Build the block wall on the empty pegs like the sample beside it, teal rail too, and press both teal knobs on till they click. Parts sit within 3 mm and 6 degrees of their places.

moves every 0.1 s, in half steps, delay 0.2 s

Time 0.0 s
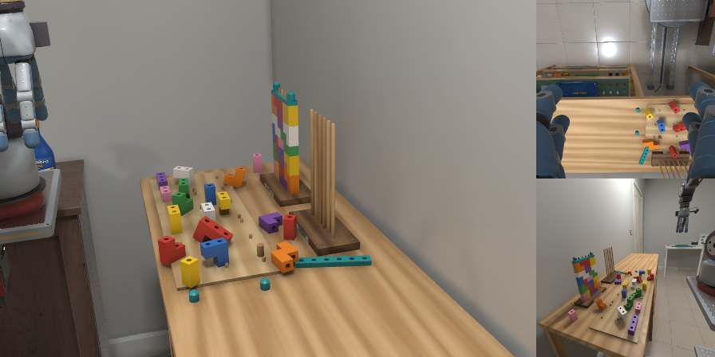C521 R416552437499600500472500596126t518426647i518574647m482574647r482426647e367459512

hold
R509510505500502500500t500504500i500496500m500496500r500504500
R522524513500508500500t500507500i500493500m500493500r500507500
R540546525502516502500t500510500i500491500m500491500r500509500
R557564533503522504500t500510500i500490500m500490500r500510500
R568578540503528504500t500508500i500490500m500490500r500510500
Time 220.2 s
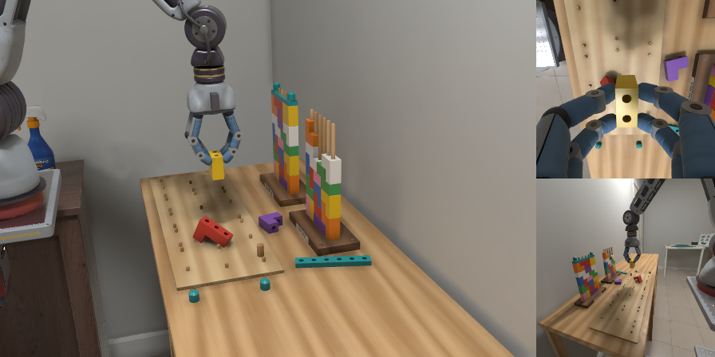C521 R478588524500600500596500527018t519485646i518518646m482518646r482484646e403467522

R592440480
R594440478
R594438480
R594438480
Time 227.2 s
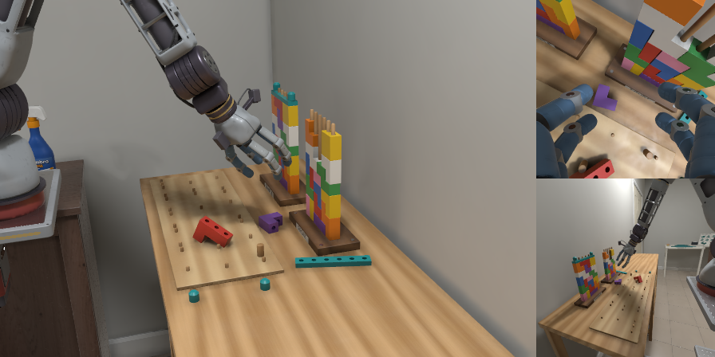C521 R495604527552581529565485426067t519459646i518542647m482541647r482459647e412472515

R475582507531530492500
R476576505525526493500
R480558505519518493500
R490532501
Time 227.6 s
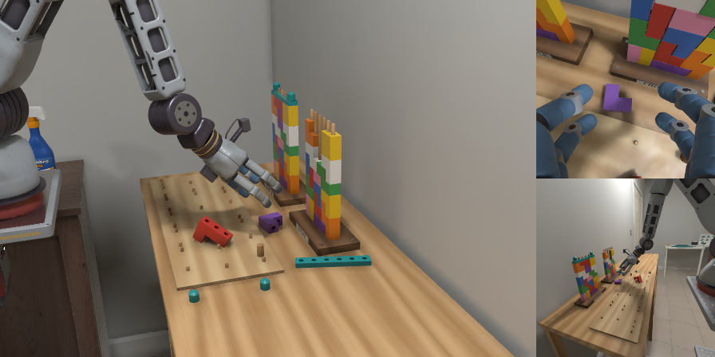C521 R490617528560573533551496414067t519459646i518542647m482541647r482459647e426481512

R496514501
R500500502500500500500
hold
hold
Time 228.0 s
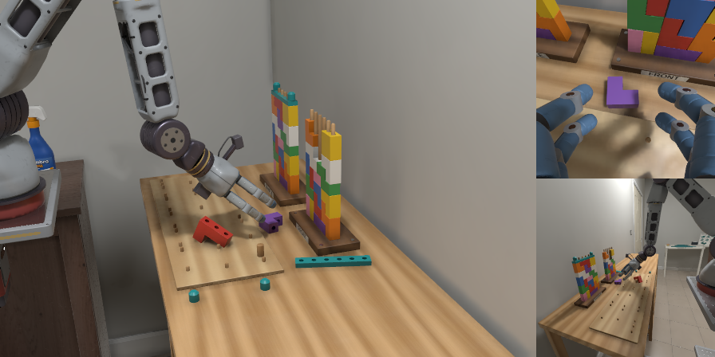C521 R489622529562571534548500412067t519459646i518542647m482541647r482459647e430485510

hold
R505508505t500502500i500498500m500498500r500502500
R512520513i500497500m500497500r500503500
R525536519t500509499i500488498m500488498r500512498
R533540520t500501500i500498500m500498500r500501500
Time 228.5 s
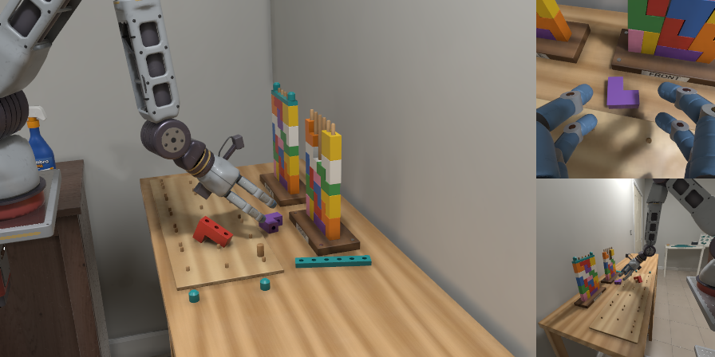C521 R490623530562571534548500412065t519460646i518541647m482540647r482460647e432486511

R530534516i500501500
R517520510
Rt500499500m500502500r500498500
R502502502
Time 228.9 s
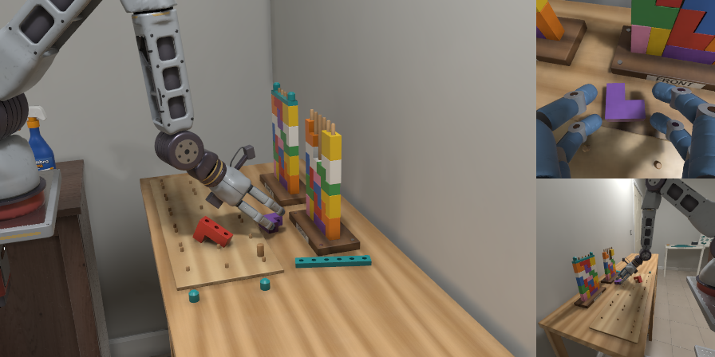C521 R495630533562571534548500412060t519462646i518538647m482537647r482462647e439492513

hold
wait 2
Rm500488500r500512500
hold
Rm500489500r500512500
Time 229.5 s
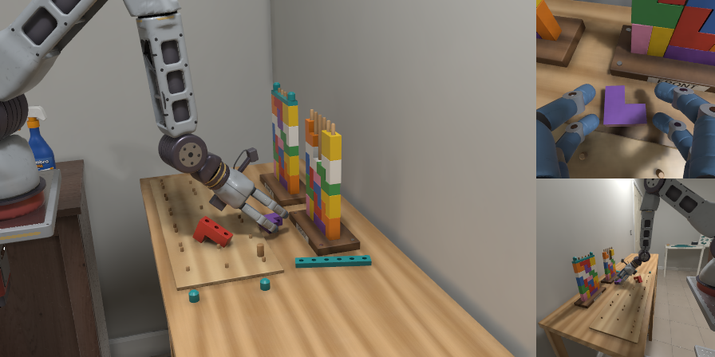C521 R496630533562571534548500412061t519462646i518538647m482538647r482462647e439493514

Rm500492500r500508500
Rm500487499r500512499
Rm500486498
Rr500512498
hold
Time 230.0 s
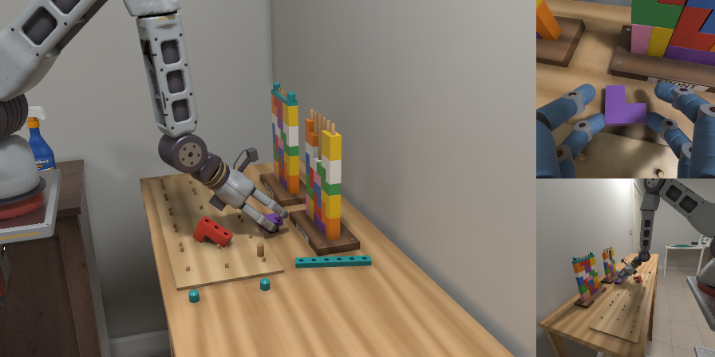C521 R496630533562571534548500412061t519462646i518538647m482529648r482470648e439493514

hold
R497480494
R496460486503500504500
R494452471508504515500
R493466461514506528500
R493478461517508536500
R496486468515510538500
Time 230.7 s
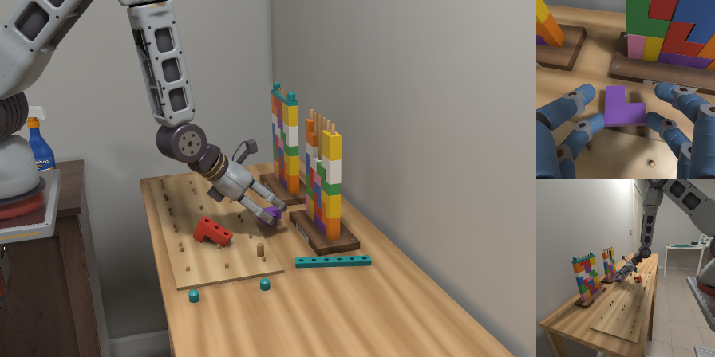C521 R494623529556575536546509411061t519462646i518538647m482529648r482470648e431486510

R497492476513510539500
R495494478513510539500
R495496478511512539500
R495494478511512541500
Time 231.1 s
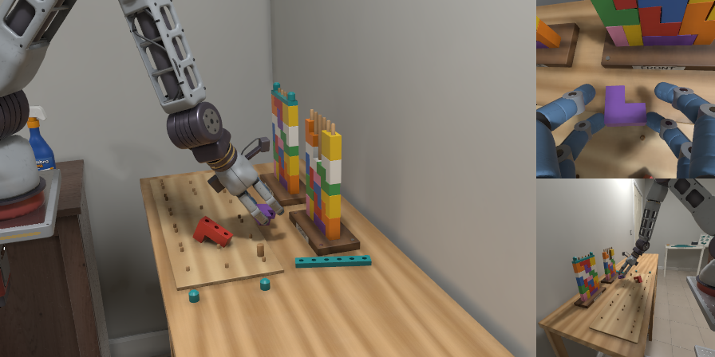C521 R493621523538583540535527410061t519462646i518538647m482529648r482470648e428484506

R497496478510514545500
R497496474509516551500
R496496470506520560500
R494496467503522568500
